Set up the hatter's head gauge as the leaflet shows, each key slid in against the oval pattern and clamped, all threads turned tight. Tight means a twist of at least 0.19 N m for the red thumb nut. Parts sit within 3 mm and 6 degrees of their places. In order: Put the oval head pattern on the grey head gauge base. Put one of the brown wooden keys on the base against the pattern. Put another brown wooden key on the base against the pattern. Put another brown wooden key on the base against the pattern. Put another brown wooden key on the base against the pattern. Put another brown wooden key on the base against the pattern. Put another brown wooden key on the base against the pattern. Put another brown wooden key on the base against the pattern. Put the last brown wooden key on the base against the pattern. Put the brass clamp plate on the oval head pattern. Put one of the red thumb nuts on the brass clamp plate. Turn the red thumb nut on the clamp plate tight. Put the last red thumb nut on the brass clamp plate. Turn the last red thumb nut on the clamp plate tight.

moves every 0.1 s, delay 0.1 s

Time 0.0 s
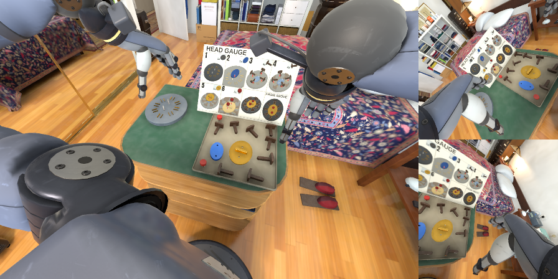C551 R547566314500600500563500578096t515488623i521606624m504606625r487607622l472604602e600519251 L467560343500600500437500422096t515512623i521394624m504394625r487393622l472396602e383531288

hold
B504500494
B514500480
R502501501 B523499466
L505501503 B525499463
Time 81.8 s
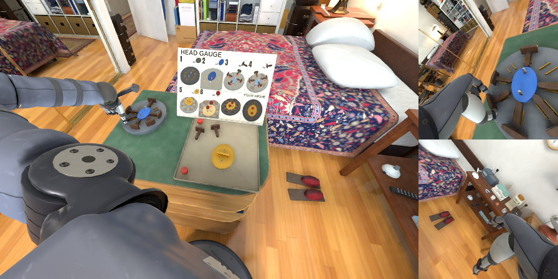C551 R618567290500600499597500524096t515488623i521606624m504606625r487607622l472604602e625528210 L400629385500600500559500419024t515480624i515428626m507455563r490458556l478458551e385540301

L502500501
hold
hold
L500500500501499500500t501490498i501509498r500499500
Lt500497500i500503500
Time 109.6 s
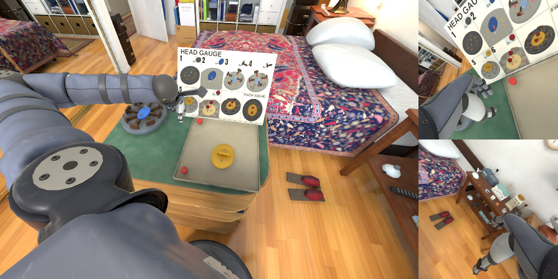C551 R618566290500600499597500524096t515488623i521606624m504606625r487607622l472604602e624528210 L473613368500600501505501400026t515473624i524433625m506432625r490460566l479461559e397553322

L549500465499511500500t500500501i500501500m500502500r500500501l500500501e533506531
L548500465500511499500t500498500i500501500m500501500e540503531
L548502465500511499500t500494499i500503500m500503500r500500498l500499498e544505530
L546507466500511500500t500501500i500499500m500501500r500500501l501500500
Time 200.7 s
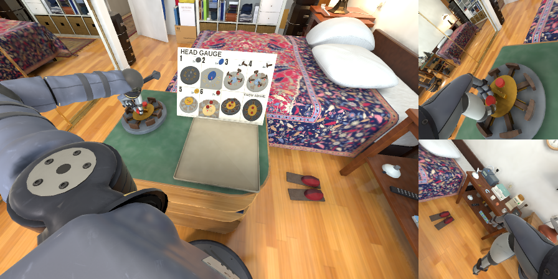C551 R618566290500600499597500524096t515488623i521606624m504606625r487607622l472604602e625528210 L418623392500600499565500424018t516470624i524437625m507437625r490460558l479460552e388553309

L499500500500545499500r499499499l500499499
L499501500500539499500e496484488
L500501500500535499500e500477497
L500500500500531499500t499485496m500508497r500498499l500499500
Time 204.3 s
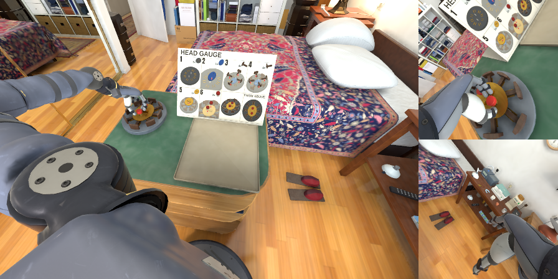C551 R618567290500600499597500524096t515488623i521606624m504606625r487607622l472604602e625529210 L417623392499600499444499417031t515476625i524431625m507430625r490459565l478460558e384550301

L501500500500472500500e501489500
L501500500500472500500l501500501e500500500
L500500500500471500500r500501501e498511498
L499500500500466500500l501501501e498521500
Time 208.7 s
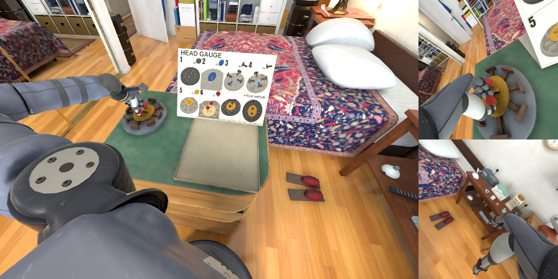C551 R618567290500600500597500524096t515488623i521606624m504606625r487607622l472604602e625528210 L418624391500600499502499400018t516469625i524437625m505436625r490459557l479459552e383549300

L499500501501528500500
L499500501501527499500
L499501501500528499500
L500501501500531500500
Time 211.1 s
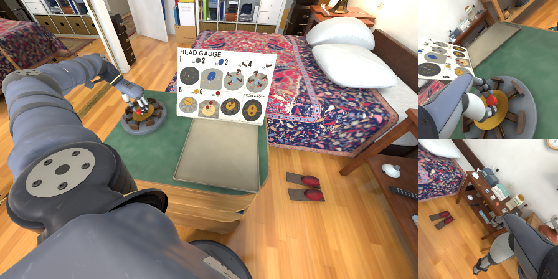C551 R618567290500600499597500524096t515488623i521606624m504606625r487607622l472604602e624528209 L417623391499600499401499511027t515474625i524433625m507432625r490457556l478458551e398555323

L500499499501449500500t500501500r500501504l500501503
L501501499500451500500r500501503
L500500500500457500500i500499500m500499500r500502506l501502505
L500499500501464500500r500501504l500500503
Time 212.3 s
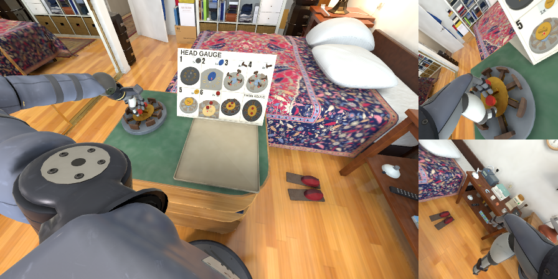C551 R618567290500600499597500524096t515488623i521606624m504606625r487607622l472604602e625528210 L418623391500600499501499400031t515476624i524430625m507430625r490459566l478460559e384546300

L500499501501452501500e511514525
L500500500500448501500
L500500500500447500500
L500501500499447500500
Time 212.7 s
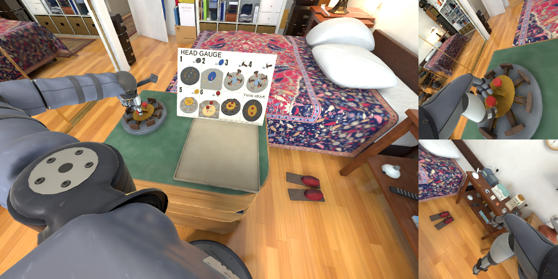C551 R618567290500600499597500524096t515488623i521606624m504606625r487607622l472604602e625528210 L417623392500600501565500424031t515476624i524430625m507430625r490460566l479461559e388552309

L500500500499447501500
L501500499498447501500
L501501499498447500500
L501501499499447500500
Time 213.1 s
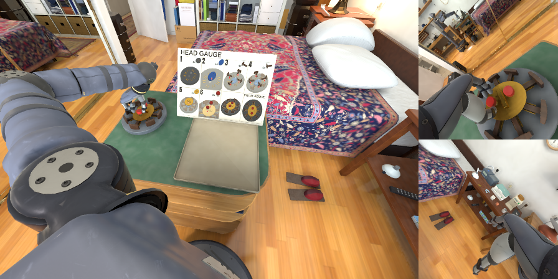C551 R618567290500600499597500524096t515488623i521606624m504606625r487607622l472604602e625528210 L417623392500600501600500494031t515476624i524430625m507430625r490460566l479461560e399555325

L501500499499447500500
L501500500499451500500e527504520
L500500500499470500500
L500499500500490500500
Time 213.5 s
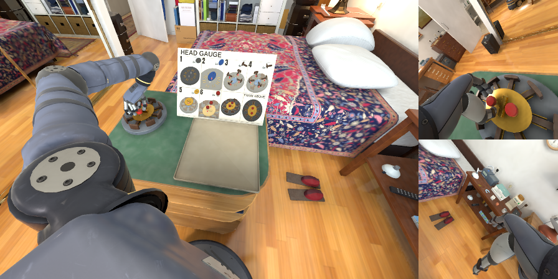C551 R618567290500600499597500524096t515488623i521606624m504606625r487607622l472604602e625528210 L418623391500600500575500566031t515476624i524430625m507430625r490460566l479461560e412557335

hold
L500500499500500500500
L500500500t500497500i500504500m499504500
L500500500500501500500t500496500i500505500
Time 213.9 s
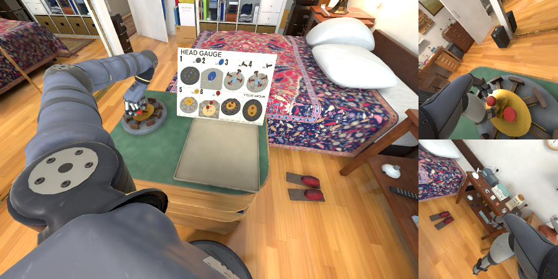C551 R618566290500600499597500524096t515488623i521606624m504606625r487607622l472604602e625528210 L418623391500600500569500573031t515476624i524430625m507430625r490460566l479461560e413557337

L500500500i499505500m500504500
L500501500500502500500t500497500i499505500m500504500
L500502500500503500500t500497500i500505500m500504500
L500501500500504500500t500501500i500501500m500504500
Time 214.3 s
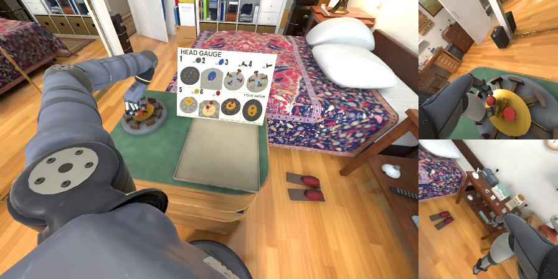C551 R618566290500600499597500524096t515488623i521606624m504606625r487607622l472604602e625528210 L418623392500600500570500571022t515472624i524436626m506435625r490460566l479461560e413557336

L500501500500506500500t500498500i500502499m500501500
L500501500500509500500t500492498i499504498m500502498r500499498l500500499
L500501500500515500500t501487497i499507498m500504498r500500497l500500497
L500500500500530500500t501489497i499506499r500500497l501500497
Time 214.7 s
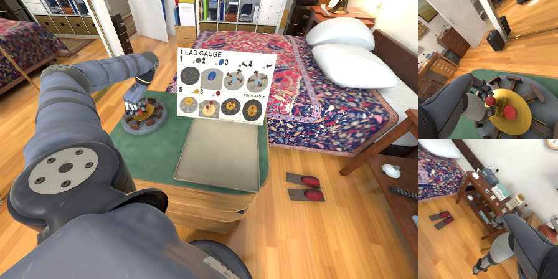C551 R618567290500600499597500524096t515488623i521606624m504606625r487607622l472604602e624528210 L417623391500600500576500564020t515472624i524437625m506437625r490460566l479461559e412557335

L500500500500544500500r500500497
L500500500500550500500t500488497i499507498m500505498r500500497l501499497
L500500500500551499500t500487496i499508497m500506498r500500497
L500501500500551499500r500500497l500500498
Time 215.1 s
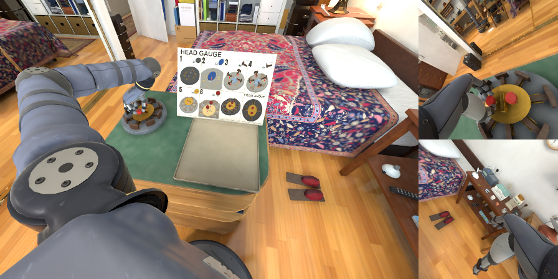C551 R618567290500600499597500524096t515488623i521606624m504606625r487607622l472604602e624528210 L417623392500600500599500511018t516470624i524437626m506437625r490460562l479461556e403555328

L500500500500552500500i499507498r500500497l500500498
L500500500500552500500
L500500500500551499500e475494463
L500500500500551499500t501487496r499499498l500499499
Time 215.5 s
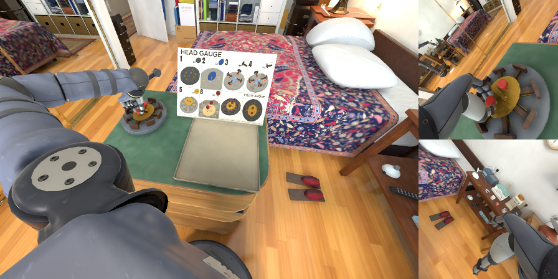C551 R618566290500600499597500524096t515488623i521606624m504606625r487607622l472604602e625528210 L418623392499600499578500437018t515470624i524438625m506438625r491460559l479460553e391552314

L500500500500550499500
L500501499500544499500
L500501499500537499500r500499499l500499499e496486489
L500501499500533499500e501479498
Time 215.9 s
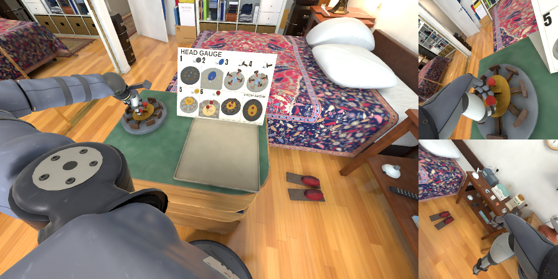C551 R618566290500600499597500524096t515488623i521606624m504606625r487607622l472604602e625528210 L418623391499600499516499401018t515470624i524438625m506437625r490459557l479459552e384548301

L500501500500530499500
L500500500500527499500r500498499
L500500500500525499500
L500501500499526500500
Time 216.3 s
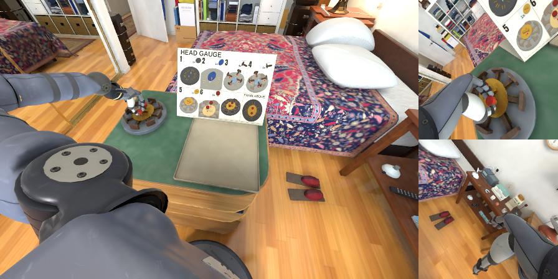C551 R618567290500600499597500524096t515488623i521606624m504606625r487607622l472604602e624528210 L417623391500600500470500405018t515470624i524438625m506437625r490458556l478458551e384543300

L500500500499530500500
L500500500500533500500
L500500500500535500500
L500500500500542500500
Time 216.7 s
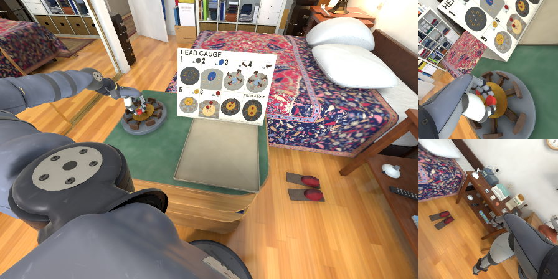C551 R618567290500600499597500524096t515488623i521606624m504606625r487607622l472604602e625528210 L417623391500600500433500426018t515470624i524438625m506437625r490457556l478458551e384550302

L500500500500548500500
L500500500500551500500
L500500500500552500500
L500500500500553500500
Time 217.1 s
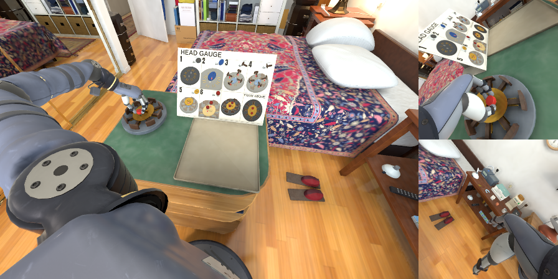C551 R618567290500600499597500524096t515488623i521606624m504606625r487607622l472604602e625528210 L417623391500600500401500486018t516470624i524438625m506437625r490457556l478458551e393554317

L500500500500550501500
L501500499499532501500
L501500499499512501500
hold
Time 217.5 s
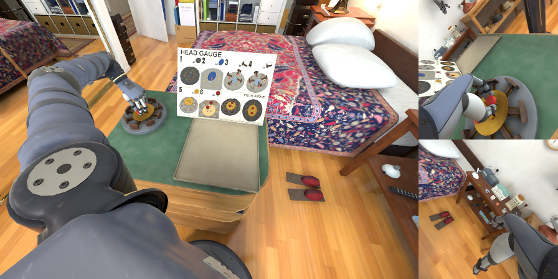C551 R618567290500600499597500524096t515488623i521606624m504606625r487607622l472604602e624528209 L417623391501600500413501550018t516471624i524438625m506438625r490457556l478458551e408557333

hold
L500499500t500489497i499506498m500503498
L500499500500498501500t500496499i500502499m500501499
L500499500500493500500t500501500i500499500m500499500
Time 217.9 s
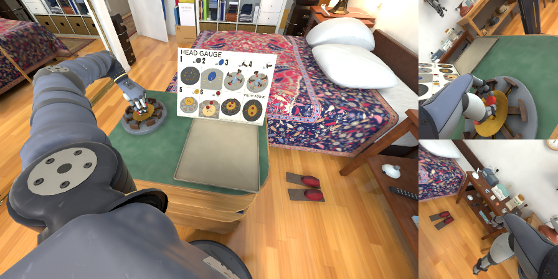C551 R618567290500600499597500524096t515488623i521606624m504606625r487607622l472604602e625528210 L418623391500600500414500552018t516471624i524438625m506438625r490457556l478458551e410557334

L500498499500486500500t500502500i500498500m500498500
L499498499500471500500t500503500i500497500m500497500
L499499500501456500500t500504500i500496500m500496500
L499500499501448500500
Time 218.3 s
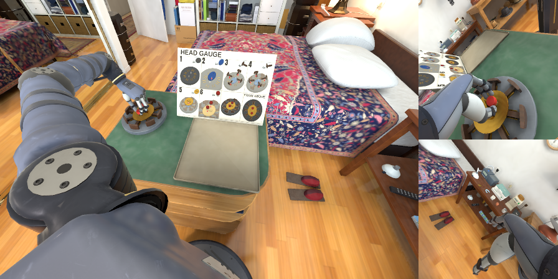C551 R618567290500600499597500524096t515488623i521606624m504606625r487607622l472604602e624528210 L418623391500600499404500529023t516474624i524436625m506436624r490457556l478458551e403556328

Re500500500 L500499499500447500500t500501500i500496500m500497500r500502504l500500503e463496452
L500499499500449500500r500501504l500501503
L500500500501451500500i499498500m500498500r500502507l501502506
L500500500501458500500t499500500m500499501l500501503
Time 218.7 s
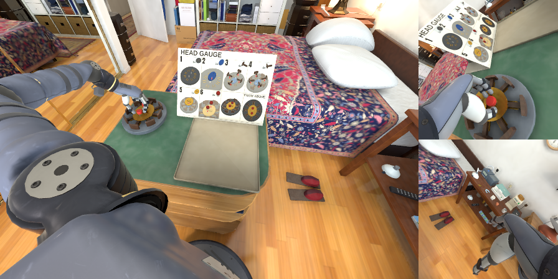C551 R618567290500600499597500524096t515488623i521606624m504606625r487607622l472604602e625528210 L418623392499600499411499454030t516476624i524431625m506432625r490458559l478459553e388553309

L500499500501466500500r500500503l500500503
L500500500501470500500r500500502l500500502
L500500500501471500500r500500502
L500500499500472500500e501483498
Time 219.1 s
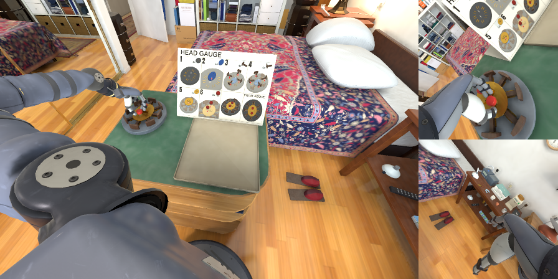C551 R618567290500600499597500524096t515488623i521606624m504606625r487607622l472604602e625528210 L417623392499600499449499414031t515476624i523430625m506431626r490459564l478460557e384546301

L501500499500473500500r500500502l500500501
L501500500500474500500e499501498
L500500500500471500500e497516498
L500499501500464500500l501501501e499520503
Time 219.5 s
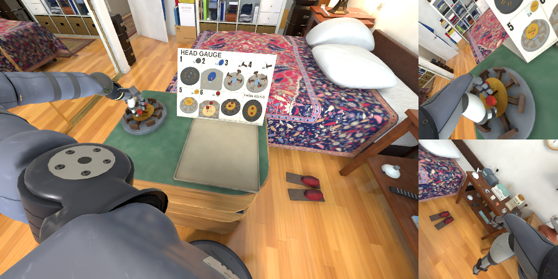C551 R618567290500600499597500524096t515488623i521606624m504606625r487607622l472604602e624528210 L418623391500600499487499401031t515476624i523430625m506431626r490459566l478460559e384542301

L500499501501458500500
L500500501501453501500
L500500501500449501500
L500500501499448501500
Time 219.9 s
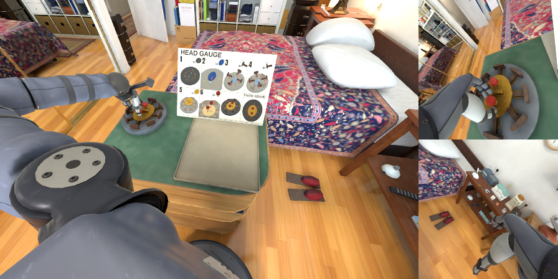C551 R618567290500600499597500524096t515488623i521606624m504606625r487607622l472604602e625528210 L418623391501600500546500411031t515476624i523430625m506431626r490459566l479461560e386549305

L500501500499447501500
L500501499499447500500
L500501499499447500500
L501500499499447501500
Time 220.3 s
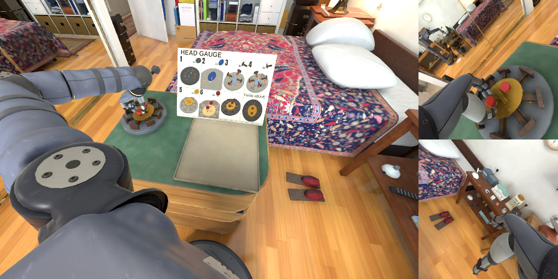C551 R618567290500600499597500524096t515488623i521606624m504606625r487607622l472604602e625528210 L417623392501600501595500470031t515476624i523430625m506431626r490459566l479461560e396553320

L501501499499447500500
L501501499499447500500e530506526
L500500500499449500500
L501499500499465500500
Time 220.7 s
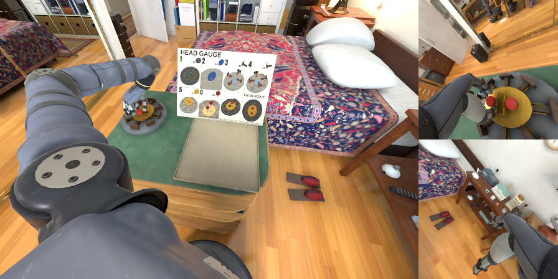C551 R618567290500600499597500524096t515488623i521606624m504606625r487607622l472604602e625528210 L417623391500600501588500548031t515476624i523430625m506431626r490459566l479461560e408557333

hold
L500500499500498500500
hold
Lt500498500i500502500m500503500
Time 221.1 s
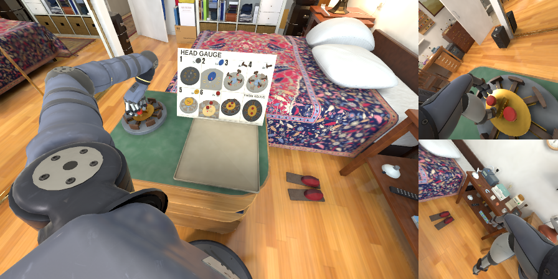C551 R618567290500600499597500524096t515488623i521606624m504606625r487607622l472604602e625528210 L418623391500600500569500573031t515476624i523430625m506431626r490459566l479461560e413558336

L500500500500501500500t500496500i500505500m500506500
hold
L500501500500502500500t500496501i500505500m500506500
L500502500500503500500i500505500m500506500
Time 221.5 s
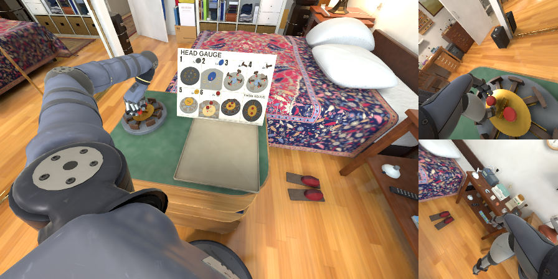C551 R618567290500600499597500524096t515488623i521606624m504606625r487607622l472604602e625528210 L418623391500600500569500572023t515473624i523434625m506436626r490459566l479461560e413558336

L500502500500504500500t500499500i500505500m500501499
L500501501500505500500t500496499i500501500m500502499r500500499
L500501501500508500500t501490497i499503499m500504498r500500497l500500498
L500501501500513500500t501486496i499504498m499507498
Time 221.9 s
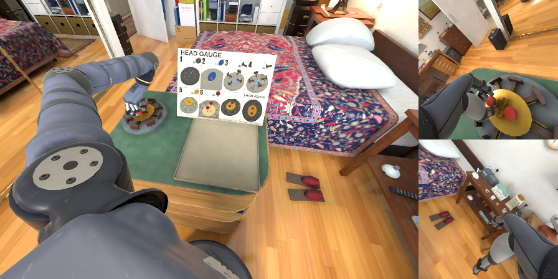C551 R618567290500600500597500524096t515488623i521606624m504606625r487607622l472604602e625528210 L417624392500600500573500568020t515472625i524437626m506437625r490459566l479461560e412558336

L500501500500527499500t501486496i499506498m499507497r500500497l501500497
L500501500500542499500m500508497r500500497
L500501500500550500500t500487496i499507498l501499497
L500501500500551500500r500500497
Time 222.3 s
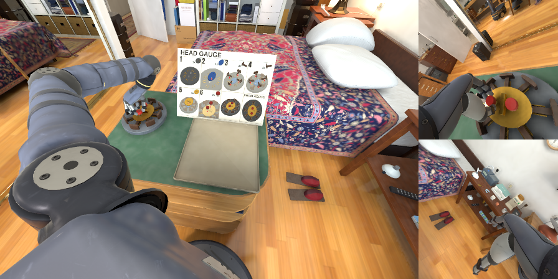C551 R618567290500600499597500524096t515488623i521606624m504606625r487607622l472604602e624528210 L417624392500600500594500534018t516470624i523437625m506438625r490459563l479461557e406557331

L500501500500551500500
L500501500500551500500r500500497l500500498e471491468
L500501500500551499500
L500500500500552499500r499499497l500500498e474492463
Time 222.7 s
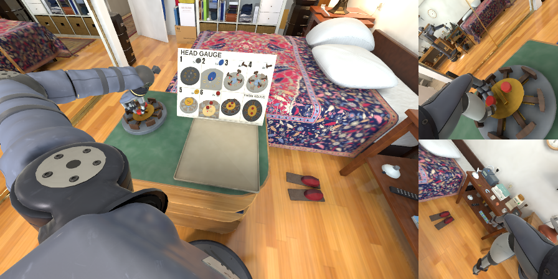C551 R618567290500600499597500524096t515488623i521606624m504606625r487607622l472604602e624528210 L417624392499600500591500458018t516471624i523438625m507438625r491459560l479460554e394553319

L500501500500552499500
L500501500500551499500
L500501499500545499500t499487496r500499499l500499499
L500501499500538499500e495487487
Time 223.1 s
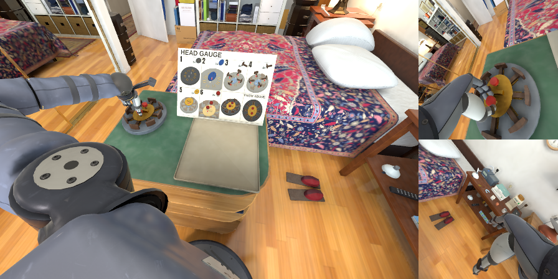C551 R618567290500600499597500524096t515488623i521606624m504606625r487607622l472604602e625528210 L418624392500600499534500406018t516470624i523437625m507438625r490459557l479460552e385549304

L500501499500534499500e501480497
L500501500500530499500r500499499l500499499e504480503
L500501500500527500500
L500501500500525500500
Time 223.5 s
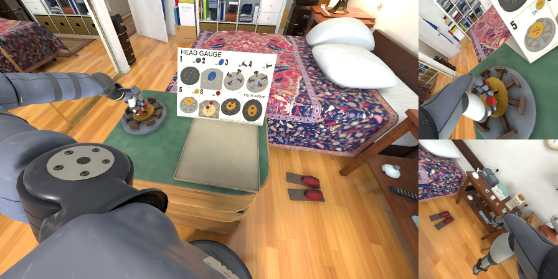C551 R618567290500600499597500524096t515488623i521606624m504606625r487607622l472604602e625528210 L418624391499600500481500402018t515470624i523437625m507438625r490458556l478459551e385541301

L500500500499525499500
L500501500499527499500
L500501500500532500500t500489497i500505498m499507497
L500500500500535500500t500490497m499506498
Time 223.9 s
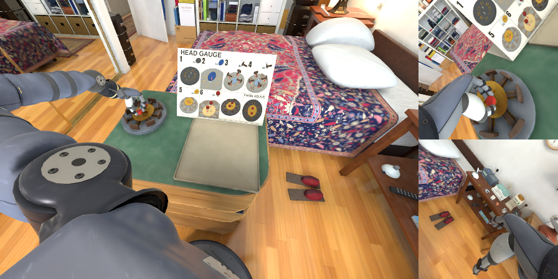C551 R618567290500600499597500524096t515488623i521606624m504606625r487607622l472604602e625528210 L417624392500600500446500416018t515471624i523438625m507438625r490457556l478458551e384546302

L500500500500539500500t500488497
L500500500500546500500t500490497i499504499
L500500500500551500500t499490498m500505498
L500500500500552500500
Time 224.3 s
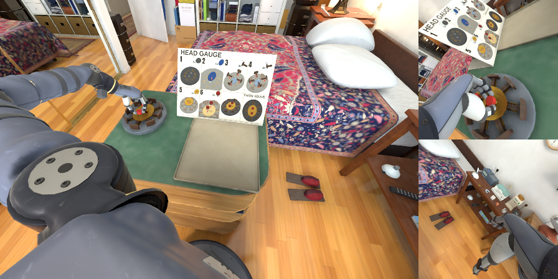C551 R618567290500600499597500524096t515488623i521606624m504606625r487607622l472604602e625528210 L418624391500600500408500461018t515471624i524438625m506438625r490457556l478458551e389553311

L500500500500552500500t499489497i499505499m500506498
L500500500500552501500t499487496i499506498
L501500500500539501500m500507497
L501500500499518500500
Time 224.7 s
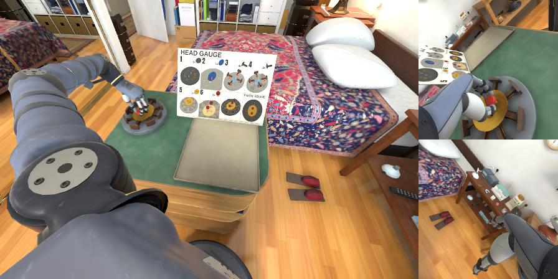C551 R618567290500600499597500524096t515488623i521606624m504606625r487607622l472604602e625528210 L417624391500600501407500538018t515470624i524437625m506438625r490457556l478458551e405556330

hold
hold
Lt499489497i499504499m500505498
L500500500500499501500t499495499i500502499m500503499
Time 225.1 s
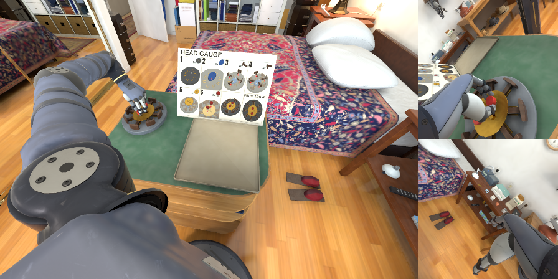C551 R618567290500600499597500524096t515488623i521606624m504606625r487607622l472604602e625528210 L418624391501600500414501552018t515471624i524438625m506438625r490457556l478458551e410557334

L500499500500498501500t500501500i500499500m500499500
L500499500500493501500t500502500i500499500m500498500
L500499500500486500500t500502500i500497500m500497500
L500499500500471500500t500503500i500496500m500496500
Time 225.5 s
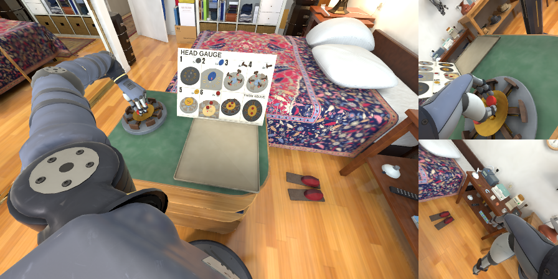C551 R618567290500600499597500524096t515488623i521606624m504606625r487607622l472604602e625528210 L418624391500600500412500547021t515473624i524437625m506437625r490457556l478458551e408557333

L499499499500456500500t500503500
L499499499501449500500e458492454
L499499499501448500500t500501500i500498500m500497500r500500503l500501504
L500499499501449500500r500501504l500501503e470493457
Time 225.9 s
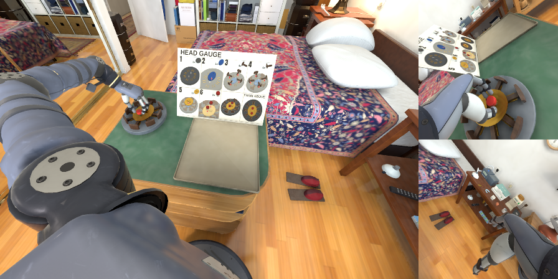C551 R618567290500600499597500524096t515488623i521606624m504606625r487607622l472604602e625528210 L418623392499600499400499492028t515476624i524433625m506433625r490457556l478458551e394554319

L500500499500451500500r500502507l501502506
L500500500501458499500r500501504l500501503
L500500500501466500500i500499500r500500504l500500503
L500499500501470500500r500500502l500500502
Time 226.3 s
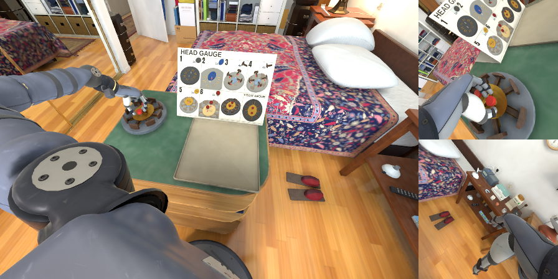C551 R618566290500600499597500524096t515488623i521606624m504606625r487607622l472604602e625528210 L417623392500600499430499428031t515476624i524431625m506430625r490459562l478460556e385549303

L500500500501472500500r500500502
L500500499500474500500r500500502
L501500499500475500500m501500500r500500502l501500501
L501500500500475500500r500501501e501496501
